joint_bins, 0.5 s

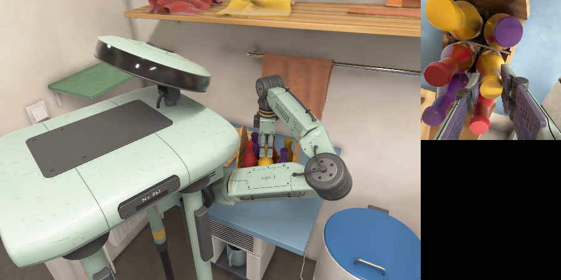R joints 67 108 -59 129 124 -101 -60, 526 21 167, -1 0 -100, -75 -66 1, 28. Torso joints 619. Base. Camera -157 -571 817, 49 67 -56, 78 -63 -6

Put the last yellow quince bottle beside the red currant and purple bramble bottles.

128 128 128 128 128 128 128 91 128 128 128 128
